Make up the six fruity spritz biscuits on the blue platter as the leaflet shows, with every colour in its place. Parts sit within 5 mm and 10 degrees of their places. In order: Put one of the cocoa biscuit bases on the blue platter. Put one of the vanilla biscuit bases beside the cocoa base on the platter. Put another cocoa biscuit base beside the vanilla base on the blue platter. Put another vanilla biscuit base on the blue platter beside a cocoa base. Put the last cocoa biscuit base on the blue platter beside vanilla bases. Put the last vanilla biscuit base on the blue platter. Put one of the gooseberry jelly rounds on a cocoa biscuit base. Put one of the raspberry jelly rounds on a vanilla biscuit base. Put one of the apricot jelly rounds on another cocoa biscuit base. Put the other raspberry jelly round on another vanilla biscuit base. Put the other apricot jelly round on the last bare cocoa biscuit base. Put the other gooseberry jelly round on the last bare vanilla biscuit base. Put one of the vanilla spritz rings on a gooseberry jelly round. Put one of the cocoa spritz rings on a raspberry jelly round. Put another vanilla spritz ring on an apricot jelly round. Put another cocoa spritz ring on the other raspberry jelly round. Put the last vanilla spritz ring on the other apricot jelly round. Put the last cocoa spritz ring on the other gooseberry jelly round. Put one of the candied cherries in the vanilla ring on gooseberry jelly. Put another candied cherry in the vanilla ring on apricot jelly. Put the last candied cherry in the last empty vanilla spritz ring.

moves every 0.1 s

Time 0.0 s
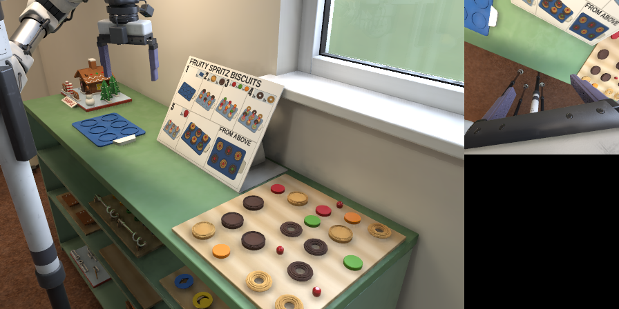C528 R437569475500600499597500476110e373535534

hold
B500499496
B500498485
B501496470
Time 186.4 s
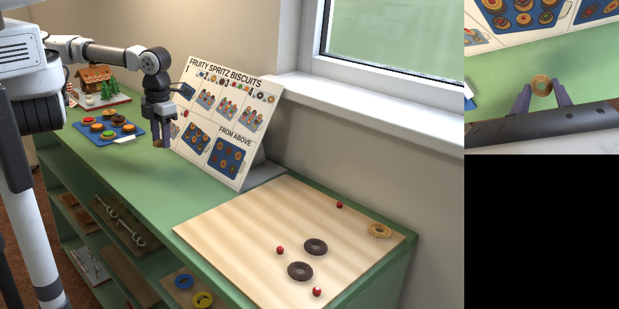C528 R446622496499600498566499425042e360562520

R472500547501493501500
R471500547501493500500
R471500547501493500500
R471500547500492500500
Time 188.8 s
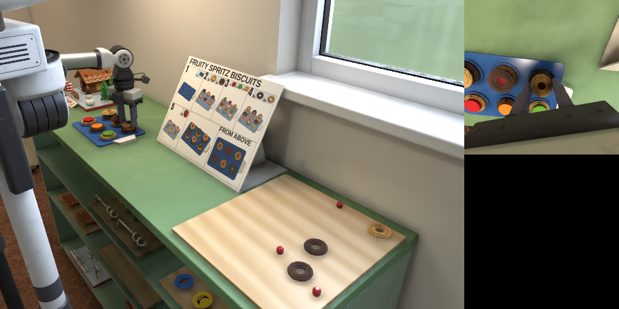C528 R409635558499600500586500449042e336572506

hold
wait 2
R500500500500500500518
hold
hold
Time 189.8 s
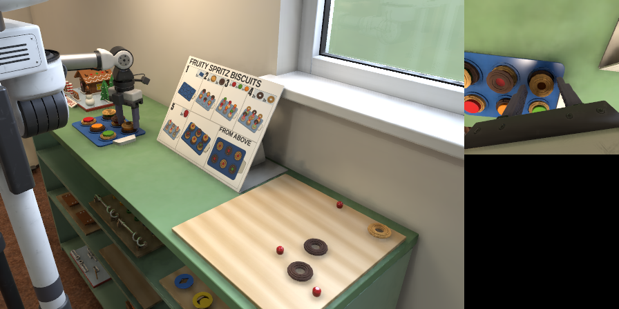C528 R409635558499600500586500449060e336573506

R500493500
R501484499
R506477493500501499500
R513473485500502499500
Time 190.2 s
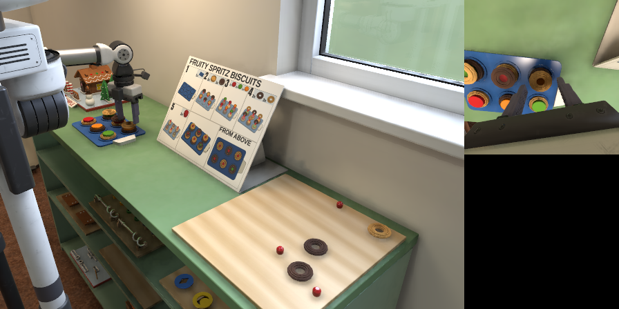C528 R410630557500600500585500448060e336570506

R522477475500503500500
R532485465500505500500
R537493459499506500500
R537496458499507500500
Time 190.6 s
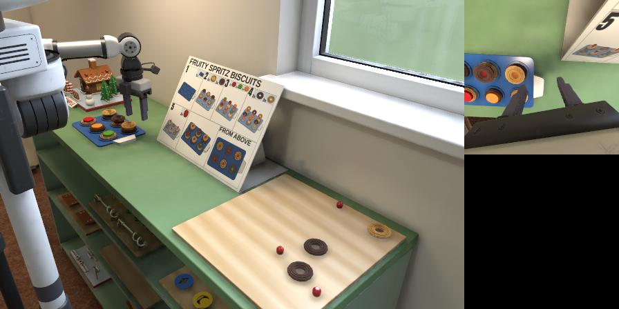C528 R422622543500600500582500442060e339565508

R537498458500507500500
R537499457500506499500
R538500457499506499500e525501517
R538500458499507500500e529500519
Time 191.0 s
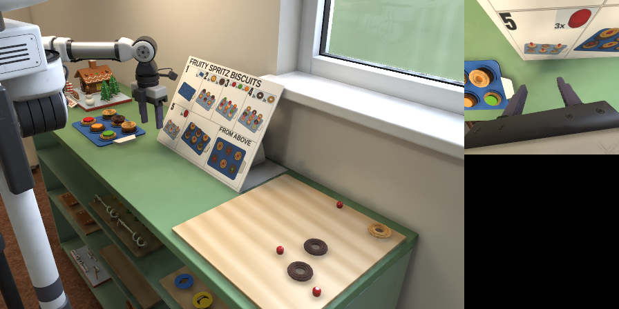C528 R438622524500600500576500435060e349564515

R537500458500507500500e534498519
R537500458500506500500e538498519
R537499458500506500500
R537500458500507499500
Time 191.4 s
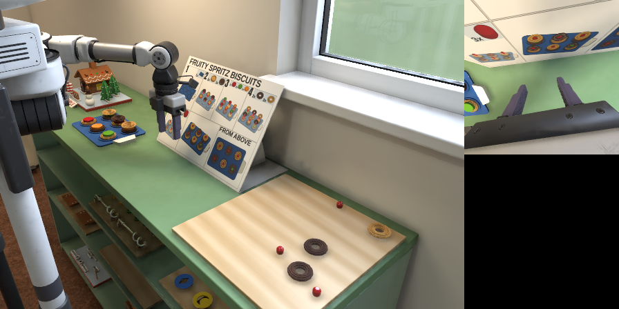C528 R454622506499600500569501428060e366563523

R537500458499507499500
R538500457499506500500
R538500457500506500500
R537500457500507499500
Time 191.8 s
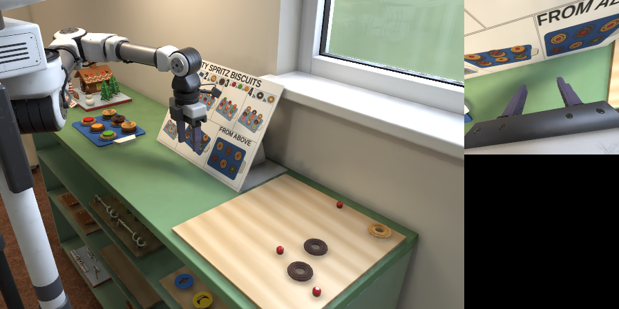C528 R469622487499600500562501421060e389561527

R537500458500506499500
R537500458500506500500
R537500458499507500500
R537500458499507499500
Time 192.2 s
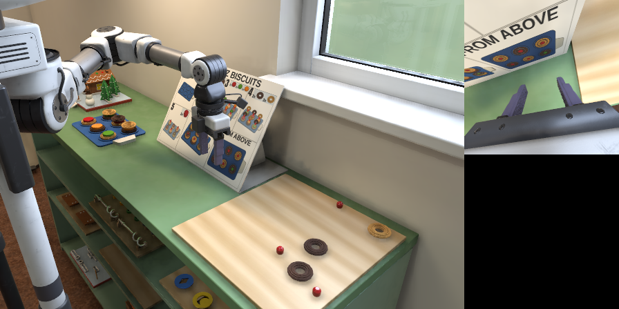C528 R485622469499600500554500416060e415560525

R537500458500506499500
R537500457500506499500
R537500457500506500500
R537501458500507500500
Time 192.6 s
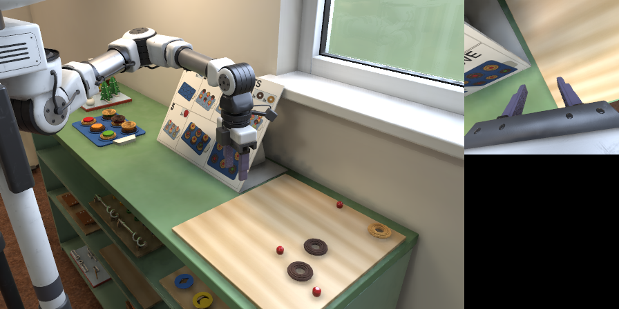C528 R501622450499600500546500411060e440560516

R537501458500507499500
R537502458500507499500
R537502458500507499500
R537503458500507499500
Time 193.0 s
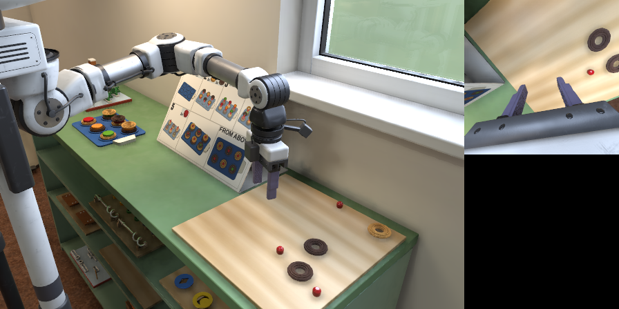C528 R517623432500600500536501407060e459561501

R537505458500507499500
R537507458500507499500
R535510460499506499500
R533513463499505500500
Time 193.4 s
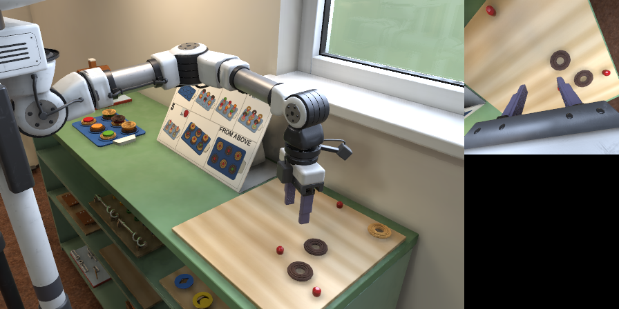C528 R532625414500600500527500404060e474563482

R526513472500504500500
R517510482
R509506492
R503503498
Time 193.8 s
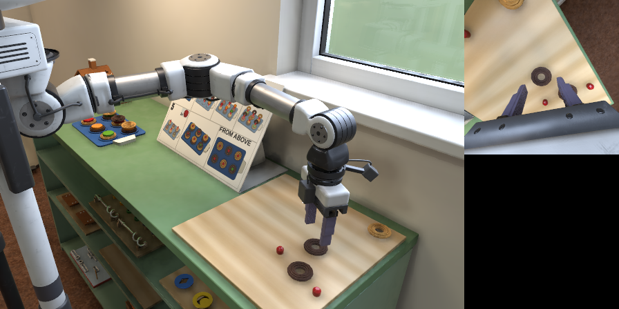C528 R540630405499600500523500403060e479567470

hold
hold
R500510501500501499500
R500520502
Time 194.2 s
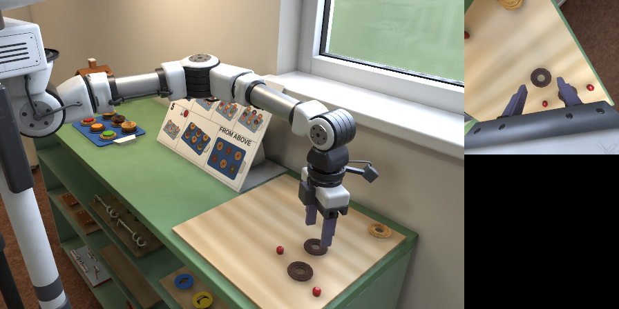C528 R540632405500600500523500403060e479567471

R500522502
R500517501
R500512500
R500507500
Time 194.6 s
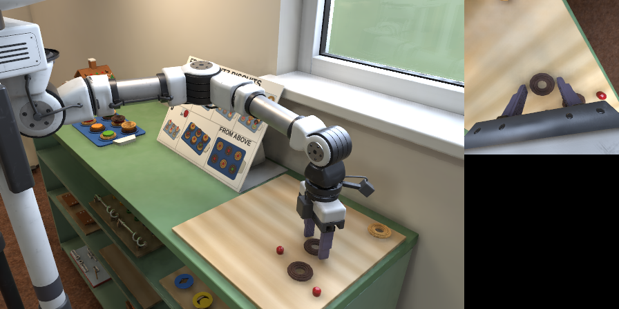C528 R540639405500600500523500403060e479571471

R500503500
R500501500
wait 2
R500500500500500500497
hold
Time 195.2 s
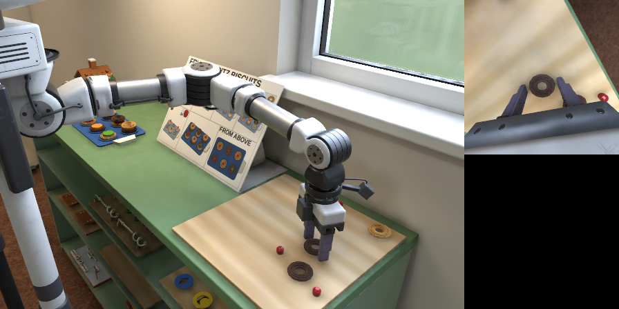C528 R540640405501600500523500403060e479572471

hold
R500500500500500500497
hold
R500500500500500500497
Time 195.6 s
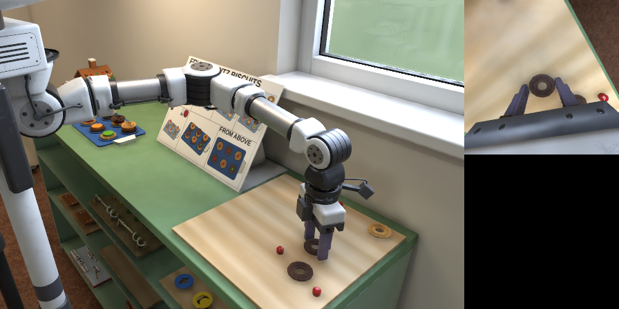C528 R540640405501600500523500403054e479572471

hold
R500500500500500500497
hold
hold
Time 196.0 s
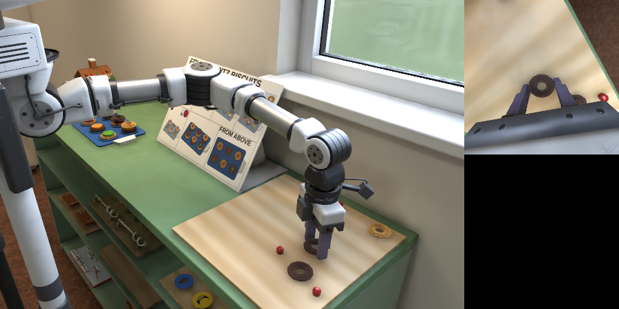C528 R540640405501600500523500403049e479572471

R500495500500500500497
R500486501
R494476506500499500500
R485469514500497500497
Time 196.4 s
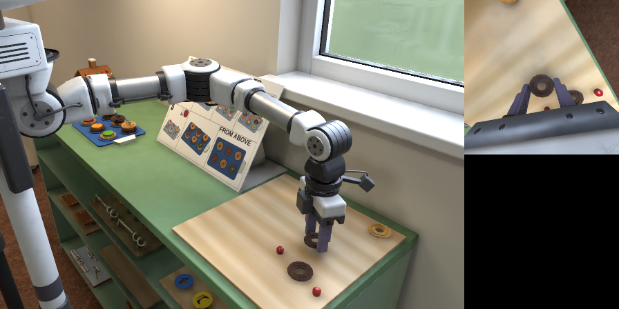C528 R539635406501600500523500403047e479569473

R476471524500495500500
R468477532500493500500
R462484538500492501500e471491544
R460488540500492501497e466494545
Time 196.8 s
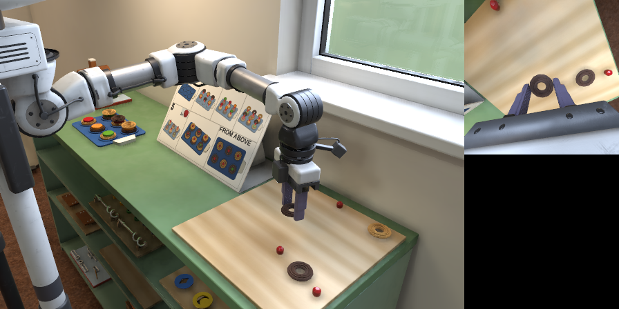C528 R526624419501600500532500405045e469562489

R459492540499492501500
R459494539500492501500
R459496540500492501500
R459497540500492500500
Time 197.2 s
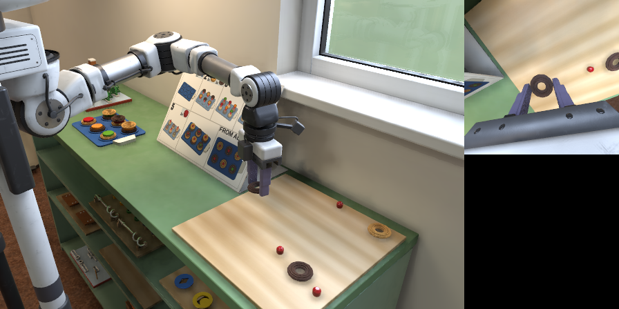C528 R509621436501600500543500410043e453560506

R458498541500492501497
R458500540500492501500
R459500540500492501500
R459500540500492501500
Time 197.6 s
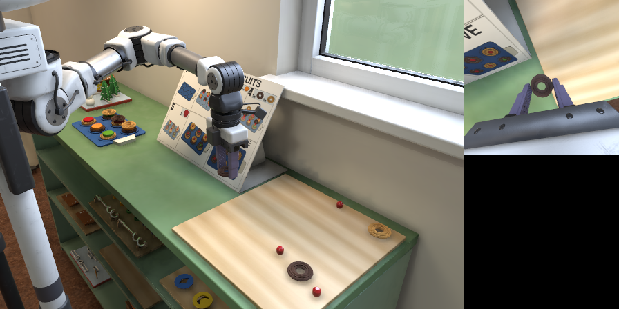C528 R492621453501600500553499415042e430559520

R458501541500492501500
R459502541500492500500
R459501540500492500500
R459501540500492501500
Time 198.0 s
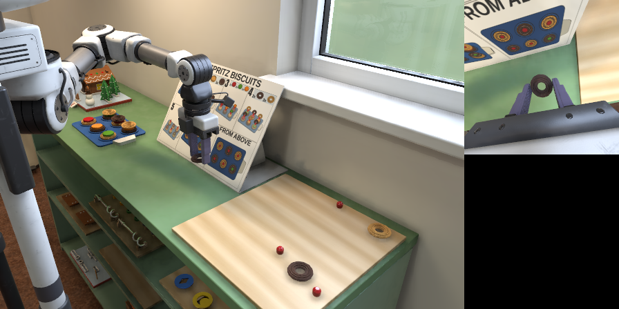C528 R474621471501600500563499423042e403559527

R459502540500492501500
R459502540500492501500
R459501540500492501500e437507489
R459500540500492501500e439507484
